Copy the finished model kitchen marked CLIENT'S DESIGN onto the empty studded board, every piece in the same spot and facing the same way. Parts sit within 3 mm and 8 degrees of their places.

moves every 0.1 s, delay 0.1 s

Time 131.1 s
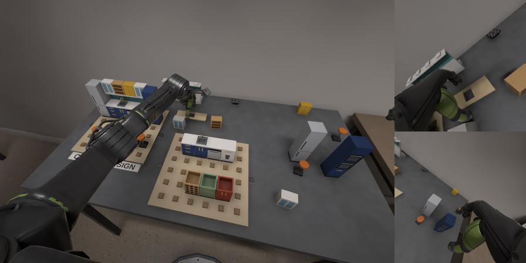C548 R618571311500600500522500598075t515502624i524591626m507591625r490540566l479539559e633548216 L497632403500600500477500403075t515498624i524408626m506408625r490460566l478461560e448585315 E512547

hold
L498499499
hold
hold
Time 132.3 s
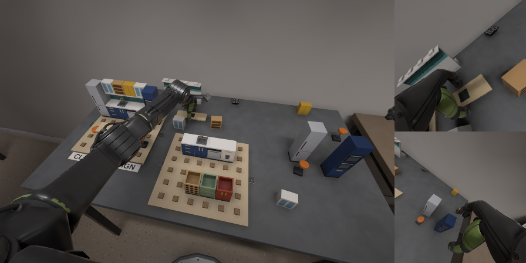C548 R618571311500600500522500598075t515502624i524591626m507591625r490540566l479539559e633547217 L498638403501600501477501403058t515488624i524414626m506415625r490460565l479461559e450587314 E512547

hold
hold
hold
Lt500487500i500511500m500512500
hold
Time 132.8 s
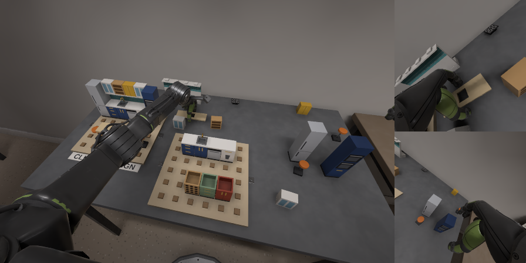C548 R618571311500600500522500598075t515502624i524591626m507591625r490540566l479539559e633547217 L498639403501600501477501403063t515492624i524414626m506415625r490460566l479461560e451587314 E512547

Li500511500m500511500
Lt500502500i500502500m500500499
Lt500495499i500503499m500503499r500500499l500500499
Lt501487498i499505499m500506498r500500497l500500497
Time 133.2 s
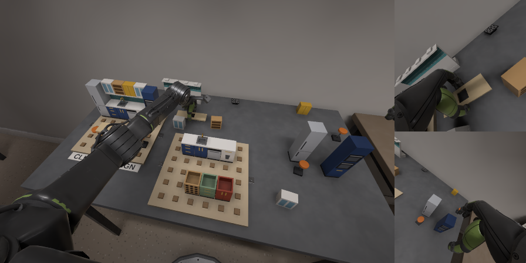C548 R618571311500600500522500598075t515502624i524591626m507591625r490540566l479539559e633547217 L498639403501600501477501403046t515485625i524424626m506424626r490460566l479461560e451587314 E512547

Lt501481497i499507499m500508498l501500497
Lm500508498r500500497
Lt501482497i499509499m500510498r500500497l501499498
Ll500500498
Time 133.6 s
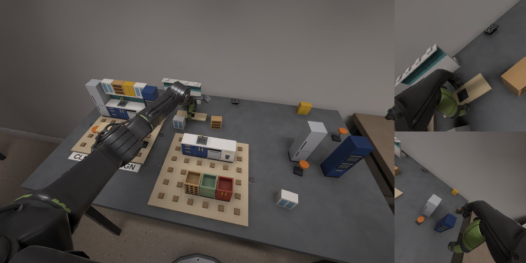C548 R618571311500600500522500598075t515502624i524591626m507591625r490540566l479539559e633547217 L498639403501600501477501403044t515483624i524424626m506424625r490460563l479461557e451587314 E512547

Lr500500497l500500498
Lr500500497l500500498
hold
L499492499r500499497l500499498
L499480499e495491504
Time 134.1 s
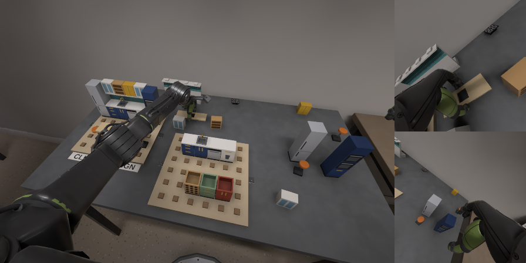C548 R618571311500600500522500598075t515502624i524591626m507591625r490540566l479539559e633547217 L498639403501600501477501403044t515483624i523424626m506424625r490460559l479460554e451587314 E512547

L499465498
L499453496r500499499l500499498
L501449491
L503449484
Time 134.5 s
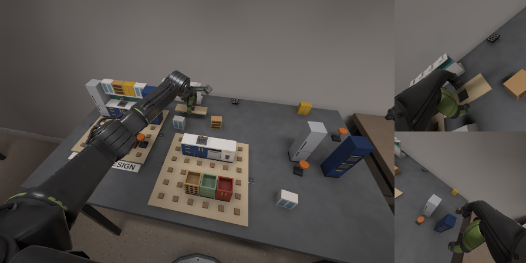C548 R618571311500600500522500598075t515502624i524591626m507591625r490540566l479539559e633547217 L498626403501600501477501403044t515483624i523424626m506424625r490459557l478459552e446583316 E512547

L504454475r499499499
L506461465
L507472456
L508482451
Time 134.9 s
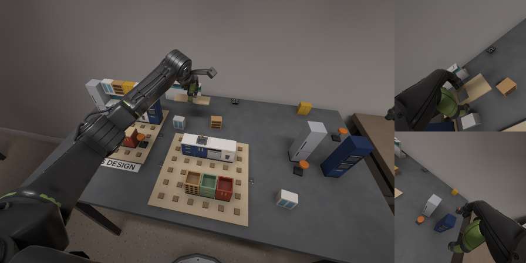C548 R618571311500600500522500598075t515502624i524591626m507591625r490540566l479539559e633548217 L500606392501600502477502403044t515483624i523424626m506424625r490458556l478458551e440581316 E512547

L509491448498500500500e488509494
L509497447
L509501446
L510502446
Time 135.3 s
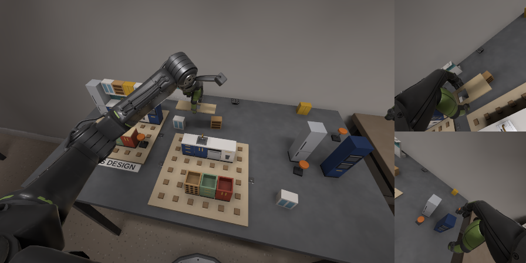C548 R618571312500600500522500598075t515502624i524591626m507591625r490540566l479539559e633548217 L503601370501600502477502403044t515483624i523424626m506424625r490458556l478458551e434586313 E512547

L510501446
L510501446499499501500
L510501446e506503500
L510501446e502492505
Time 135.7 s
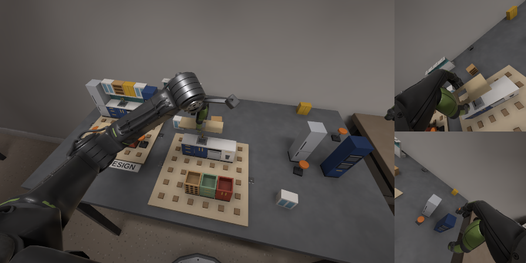C548 R618571312500600500522500598075t515502624i524591626m507591625r490540566l479539559e633548217 L507602347501600502478502403044t515483624i523424626m506424625r490458556l478458551e434592311 E512547

L509503447e503485508
L509505447498500500500e508484509
L508511449e510482510
L508518453e513483509
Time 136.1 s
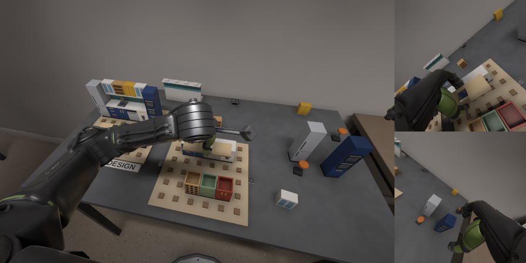C548 R618571312500600500522500598075t515502624i524591626m507591625r490540566l479539559e633548217 L511603323501600501478501402044t515483624i523424626m506424625r490458556l478458551e436587313 E512547

L505523465e510488506
L502524481499500500500e504492503
L500519493e500496501
L499508498e499497501
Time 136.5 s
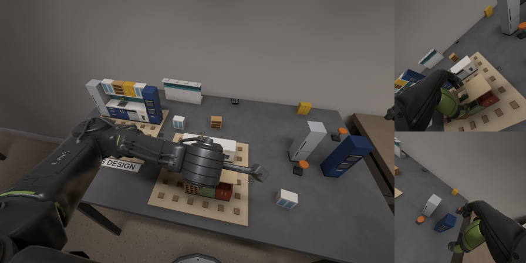C548 R618571312500600500522500598075t515502624i524591626m507591625r490540566l479539559e633547217 L513613308500600500478500403044t515483624i523424626m506424625r490458556l478458551e439581316 E512547

L499501499500500500500e501499501
hold
hold
L498499499
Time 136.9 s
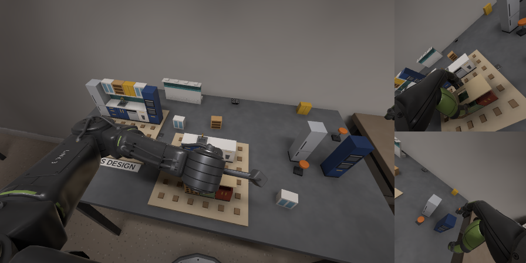C548 R618571312500600500522500598075t515502624i524591626m507591625r490540566l479539559e633547217 L513615308500600500478500402044t515483624i523424626m506424625r490458556l478458551e439581316 E512547

L496500498e497496501
L495501498499501499500e495492501
L495501498499502499500e493491502
L496502498e495492502
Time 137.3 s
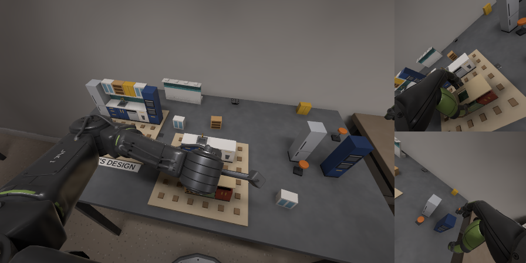C548 R618571312500600500522500598075t515502624i524591626m507591625r490540566l479539559e633547217 L512615308500600500477500403044t515483624i523424626m506424625r490458556l478458551e437579317 E512547

L498502499e498493502
L499503499e498493503
L499504500e500494502
L499504500e500496501
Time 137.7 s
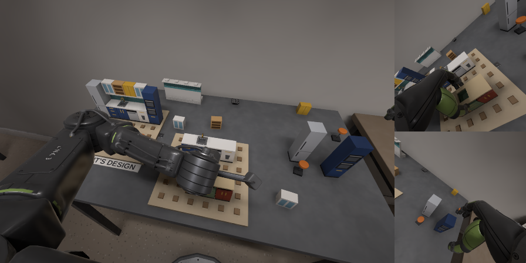C548 R618571312500600500522500598075t515502624i524591626m507591625r490540566l479539559e633548217 L511617307501600499476499403044t515483624i523424626m506424625r490458556l478458551e436576318 E512547

L498504500
L498504499
L499503499
L499503499
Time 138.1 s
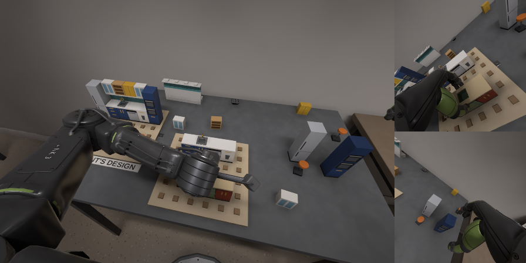C548 R618571312500600500522500598075t515502624i524591626m507591625r490540566l479539559e633548217 L511620307501600499476499403044t515483624i523424626m506424625r490458556l478458551e435576318 E512547

L499504499
L499503499
hold
hold
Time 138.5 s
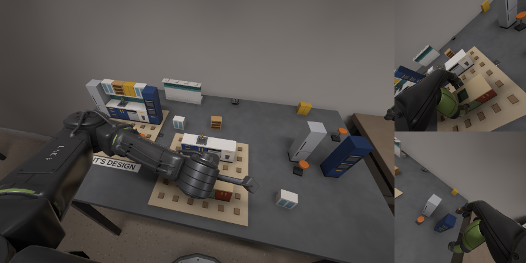C548 R618571312500600500522500598075t515502624i524591626m507591625r490540566l479539559e633548217 L512621307501600499476499403044t515483624i523424626m506424625r490458556l478458551e435577318 E512547

Lt500491499i500504499m500505499
L499499500t500501500i500501500m500501500
Lt500502500i500498500m500498500
Lt500504500i500496500m500496500
Lt500506500i500492500m500492500r500501502l500501501
Lt500505500i500494500r500502506l501502505
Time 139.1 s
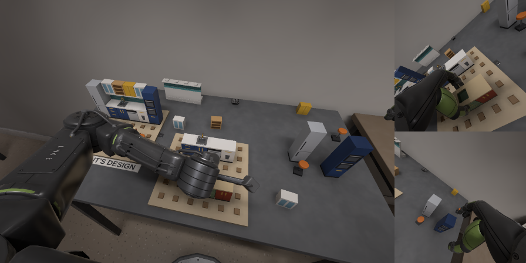C548 R618571312500600500522500598075t515502624i524591626m507591625r490540566l479539559e633548217 L512621307501600499476499403049t515486624i523422626m506422625r490458556l478458551e435577317 E512547

Lt500502500m500496500r500501505l500501504
L498497499l501502504
L498487500r500500502l500501504
L497476504501500500500r500500502l501501504e501478506
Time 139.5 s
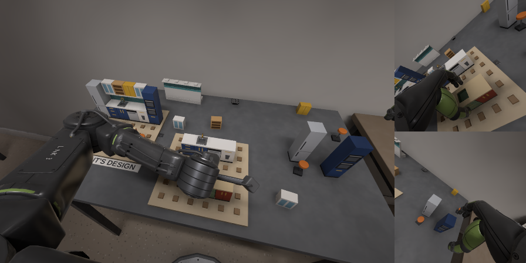C548 R618571312500600500522500598075t515502624i524591626m507591625r490540566l479539559e633548217 L511621307501600499476499403059t515490624i524417626m506416625r490459561l478460555e435576317 E512547

L493471516502500499500r500500502l500499503e490466506
L488471528502500499500r500500502l501500502e475469502
L484476537502500499500r500500502e470480496
L481482542503500499500r500500502e467485493
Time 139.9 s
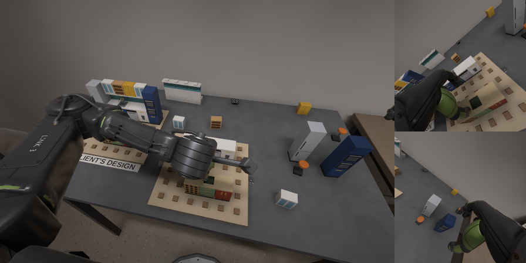C548 R618571312500600500522500598075t515502624i524591626m507591625r490540566l479539559e633548217 L509610315501600501476502403059t515490624i523417626m506416625r490459564l478461559e430565319 E512547

Re500496500 L480487544504501499500e469491491
L481490545505501498500e473499489
L481493545506500498500e476502489
L480494545506500499500e479500490
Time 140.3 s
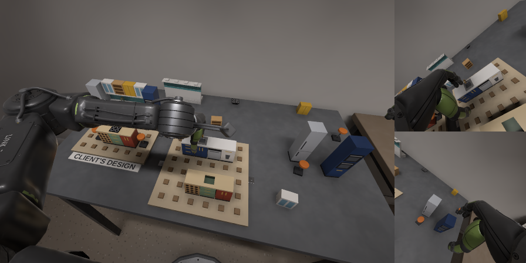C548 R618571312500600500522500598075t515502624i524591626m507591625r490540566l479539559e633546217 L502603335503600507475507403059t515490624i523417626m506416625r490459565l479461560e417561315 E512547

L480494545507500499500e481497491
L480494545507500498500
L480493545507500498500
L480493545507500498500
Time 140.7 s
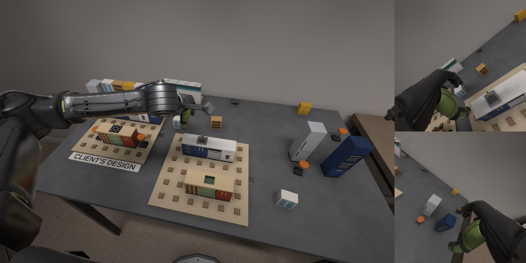C548 R618571312500600500522500598075t515502624i524591626m507591625r490540566l479539559e633547217 L494601355505599516475516405059t515490624i523417626m506416625r490459565l479461560e408560311 E512547

L480494545507500498500
L480494544507500498500
L480494544506500498500
L481494544506501499500e503499502
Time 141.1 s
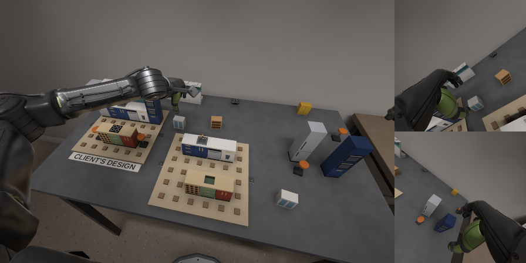C548 R618571312500600500522500598075t515502624i524591626m507591625r490540566l479539559e633547217 L487599377507597525475526407059t515490624i523416626m506416625r490459565l479461560e405561309 E512547

L481494544506501499500e504496503
L481494544506500498500
L481494545506500498500
L482495544506500499500
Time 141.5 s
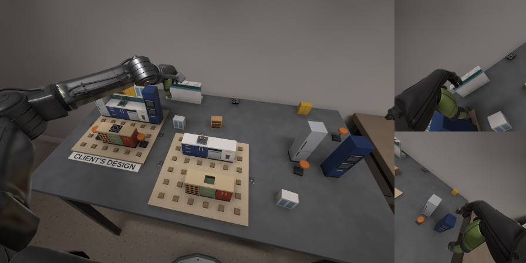C548 R618571312500600500522500598075t515502624i524591626m507591625r490540566l479539559e633546217 L479596397509594533475534409059t515490624i523416626m506416625r490459565l479461560e407560311 E512547

L483498542505500499500
L485502539504500499500
L489508527
L494512513
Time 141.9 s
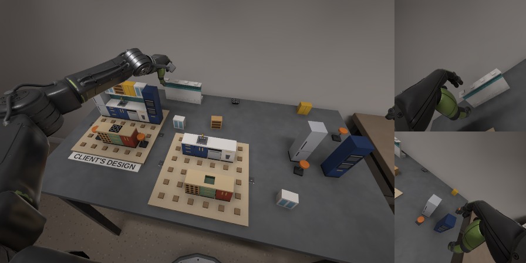C548 R618571312500600500522500598075t515502624i524591626m507591625r490540566l479539559e633546216 L472596417511592539475540412059t515490624i523416626m506416625r490459565l479461560e415560314 E512547

L499509504
L500502500
hold
hold
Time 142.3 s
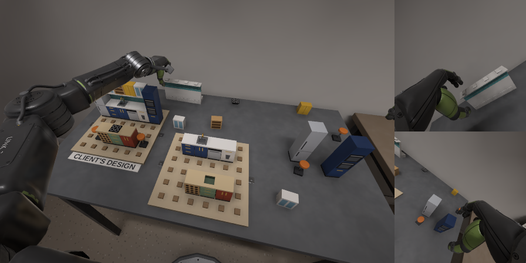C548 R618571311500600500522500598075t515502624i524591626m507591625r490540566l479539559e633546216 L471599421511591539475541412059t515490624i523416626m506416625r490459565l479461560e418562315 E512547

hold
hold
L500500499
hold
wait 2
